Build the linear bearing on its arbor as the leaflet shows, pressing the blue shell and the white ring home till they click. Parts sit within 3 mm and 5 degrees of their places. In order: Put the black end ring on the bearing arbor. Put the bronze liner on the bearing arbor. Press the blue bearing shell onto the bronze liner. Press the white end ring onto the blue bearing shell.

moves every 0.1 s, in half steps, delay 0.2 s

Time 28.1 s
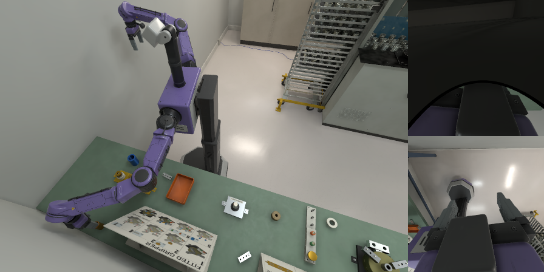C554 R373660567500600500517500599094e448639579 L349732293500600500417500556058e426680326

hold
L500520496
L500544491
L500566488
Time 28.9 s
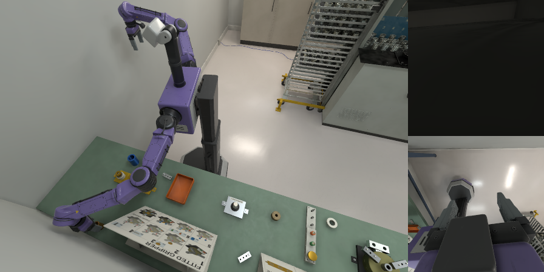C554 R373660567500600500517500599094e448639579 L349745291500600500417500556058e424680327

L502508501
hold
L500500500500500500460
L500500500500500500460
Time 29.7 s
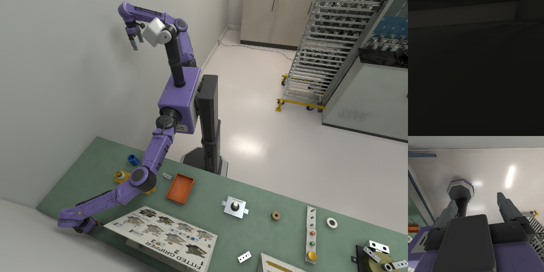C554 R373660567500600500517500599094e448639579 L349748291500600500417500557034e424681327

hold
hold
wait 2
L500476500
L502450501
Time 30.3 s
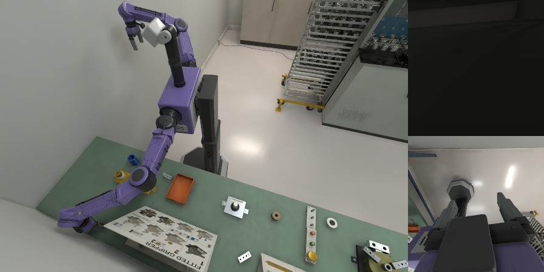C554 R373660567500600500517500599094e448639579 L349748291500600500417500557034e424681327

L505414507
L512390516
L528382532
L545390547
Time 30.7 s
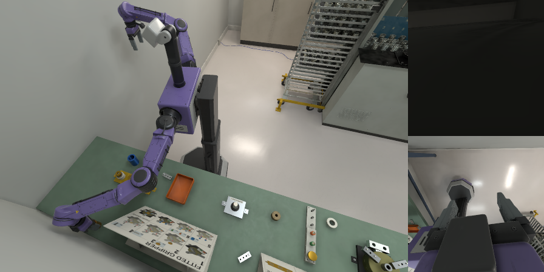C554 R373660566500600500517500599094e448639579 L350735292499600500418499557034e427680326

L563408564
L572422576
L581438586
L585448590
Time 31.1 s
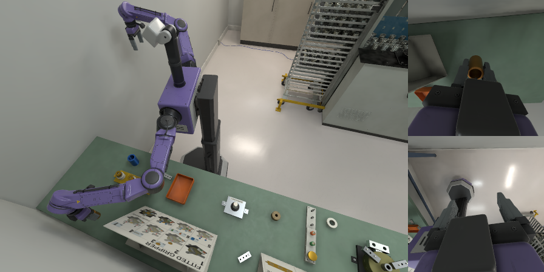C554 R373660567500600500517500599094e448639579 L360718303499600499417499556034e439683325

L587454591
L589456590
L593456583
L593456572
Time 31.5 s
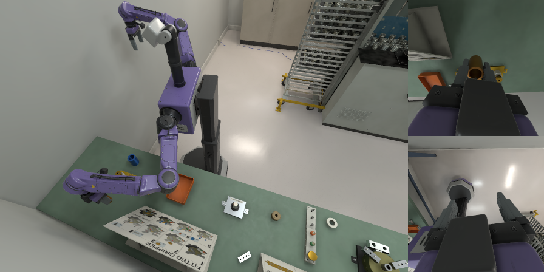C554 R373660567500600500517500599094e448639579 L375709318499600499417499556034e454683326

L584462546e578466525
Re502498501 L569472520e564470524
L542484503
L519494499
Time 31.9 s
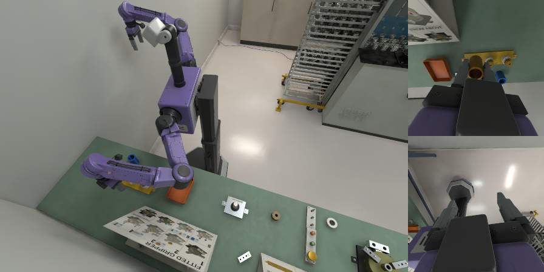C554 R373659567500600500517500599094e448639579 L391702328499600499417500556034e469679331

hold
hold
hold
B500500501
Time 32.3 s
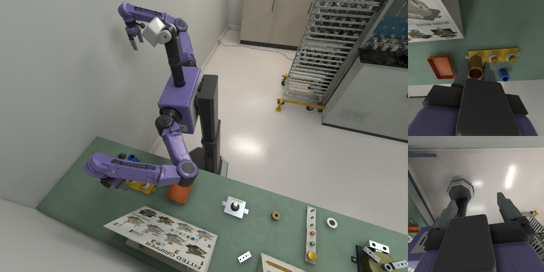C554 R373660566500600500517500599094e448639579 L393701327500600500418500557034e471678332

B498500506
B494500517
B489500531
R502498496 L505498496 B484499544
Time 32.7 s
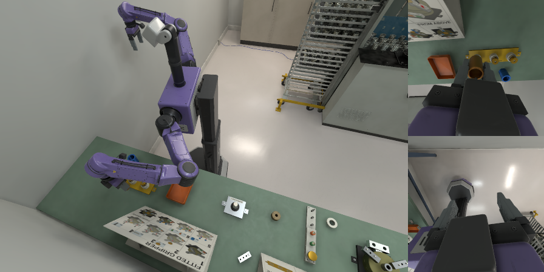C554 R371660565500600500515500599094e447639578 L396701326500600500416500555034e474678332

L506498497 B480499554
L506498497 B477499563
L504498500 B475499569
R500500500 L504498502500498500500 B473498576
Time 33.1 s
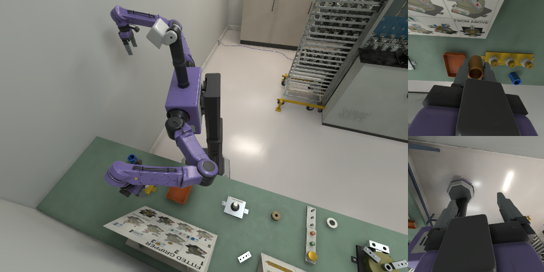C554 R364660548500600500500500600094e436639573 L424701316500600500409500542034e500678333

B471498580
B471498581
B471498578
B473498576
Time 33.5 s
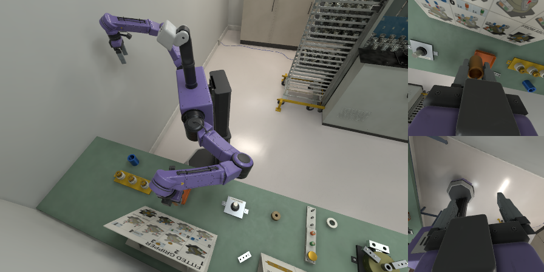C554 R357660521500600500478500597094e422639562 L469701309500600500402500520034e539678343

B475498570
B478499562
B481499552
R498502504 L497498501 B485499542
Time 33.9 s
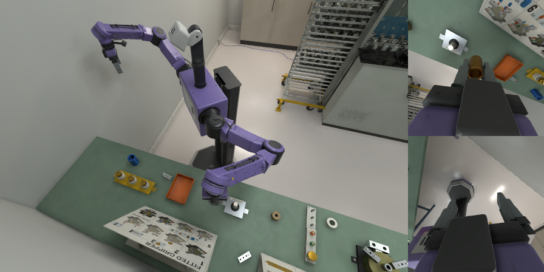C554 R357659497500600500458500591094e412639550 L509701311499600500400499499034e571678359

L496498500 B490499531
B494500517
R495500504 L491498500
hold
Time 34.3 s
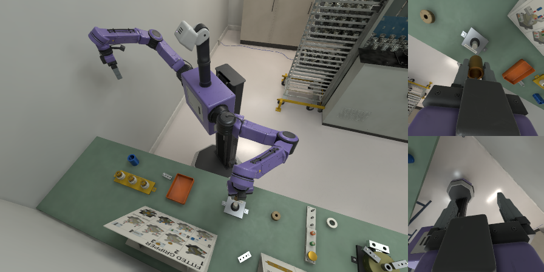C554 R359659486500600500450500587094e409639544 L527701315499600500400499490034e584678368

R498500504 L497498501
L502498501500502500500
R503500499
hold
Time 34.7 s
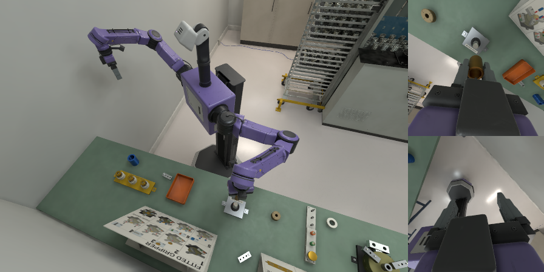C554 R358660486500600500450500587094e409639544 L526701315500600500400500490034e584677368

hold
hold
hold
hold
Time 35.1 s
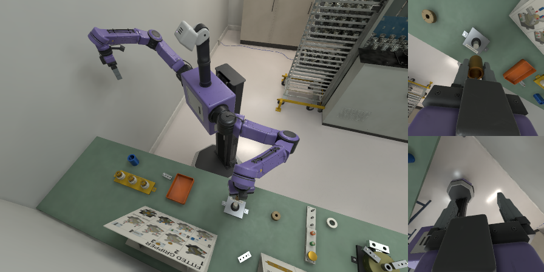C554 R358660486500600500450500587094e409639544 L527701315500600500400500491034e584677368

L500500500
L500502500
L499522502
L499548502
L500582500
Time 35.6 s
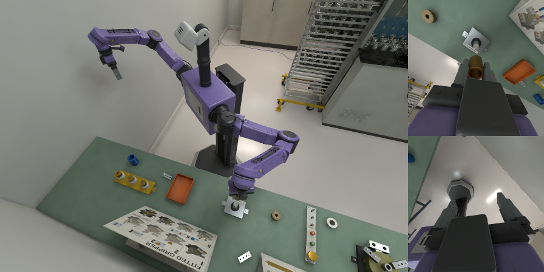C554 R358660486500600500450500587094e409639544 L527702315500600500400500491034e584678368

L500602500e502572517
L500598500e499574518
L499578502
L499544502
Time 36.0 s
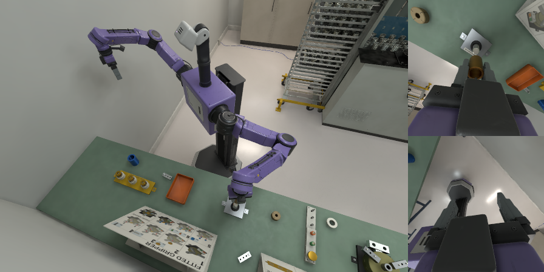C554 R358660486500600500450500587094e409639544 L527719315500600500400500491034e584690371

L499518502
hold
hold
hold
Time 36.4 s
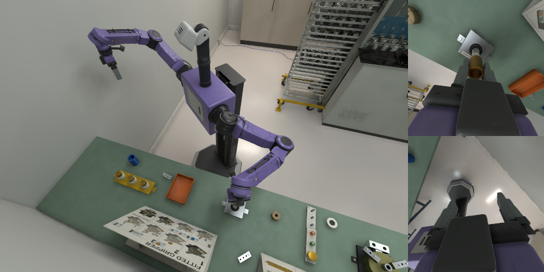C554 R358660486500600500450500587094e409639544 L527725315500600500400500491034e584694372

L500514500
L502528501
L502532501
L500528500
L500526500
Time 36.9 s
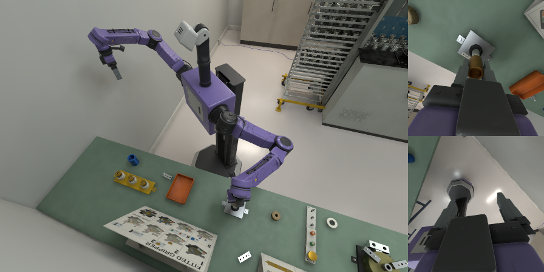C554 R358660486500600500450500587094e409639544 L527729315500600500400500491034e584696373

L500530500
L500540500e494532511
L500546500e491538511
L500540500
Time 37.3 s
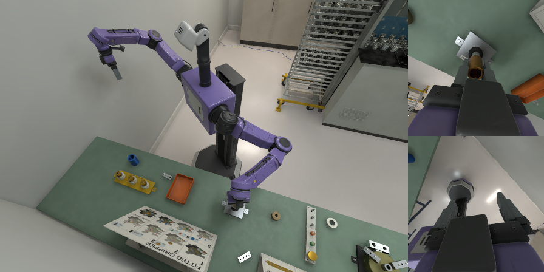C554 R358660486500600500450500587094e409639544 L527735315500600500400500491034e583699374

L500528500
L500514500
hold
hold
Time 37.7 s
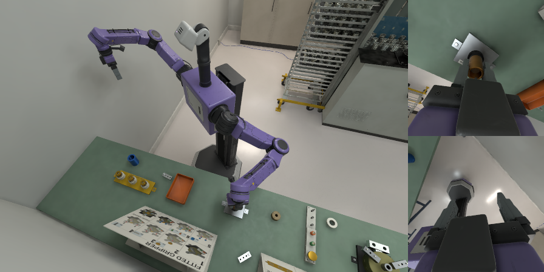C554 R358660486500600500450500587094e409639544 L527741315500600500400500491034e582704376

hold
L502502501500500500516
L502498501
L502478501
L496452500
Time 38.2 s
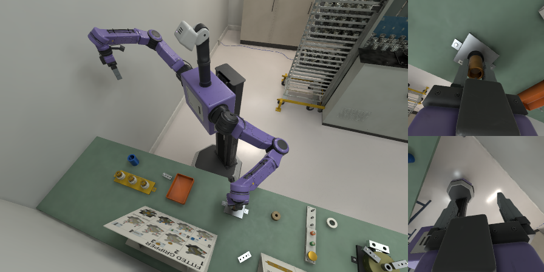C554 R358660486500600500450500587094e409639544 L527741315500600500400500491050e582704376

L475432500500502500500
L444426501500504500500e492446443
L409446503500508500500e476454423
L384472507500510500500e463462413
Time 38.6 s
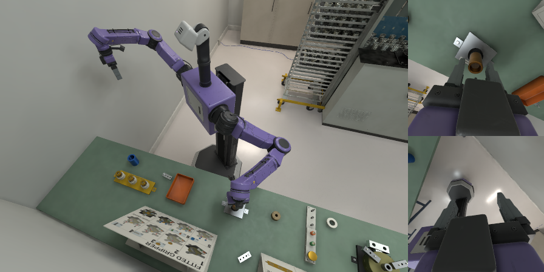C554 R358660486500600500450500587094e409639544 L525732315500600500400500491050e583696371

L370492515502510501500e452466409
L369498526502510501500e444468412
L372498541500512500500
L375500552499512502524
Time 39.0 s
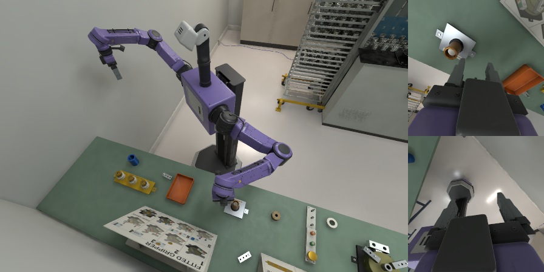C554 R358660486500600500450500587094e409639544 L504727317500600500400500497050e574690355

L380500564499512502500
L384500569501512503500
L388500575499512502500
L390500579501512503500
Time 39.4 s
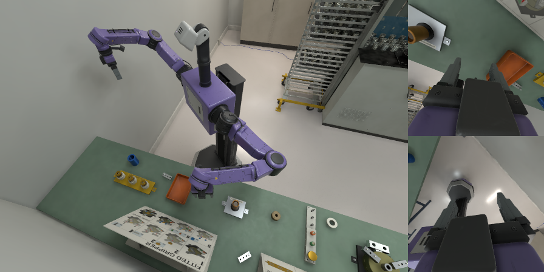C554 R358660486500600500450500587094e409639544 L482727327500600500400500504074e561683341

L393500583501514503500
L393498583502514501500
L389498581500514500500
L387498577499512502500
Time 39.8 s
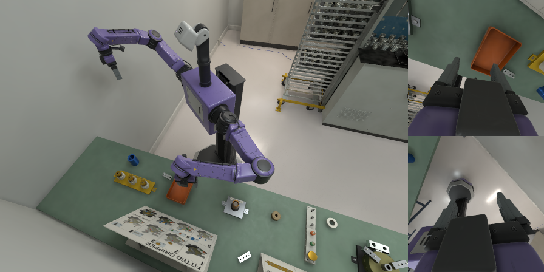C554 R358660486500600500450500587094e409639544 L462727342500600500401500512074e542676331

L384500573501512503500
L384500569501512503500e365470496
L382500565501514503500e364480507
L379498561501514503500e367486518
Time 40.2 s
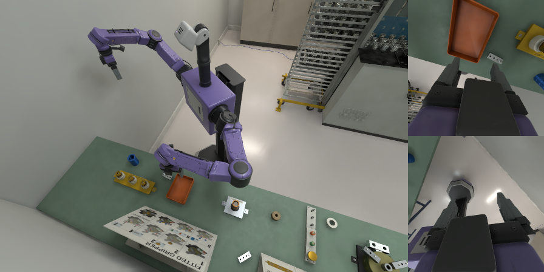C554 R358660486500600500450500587094e409639544 L442727356501600500402501520074e517668328

L377498558501512503500e369486531
L374498554501512503500e376494539
L374500551501512503500
L373500549500512504500
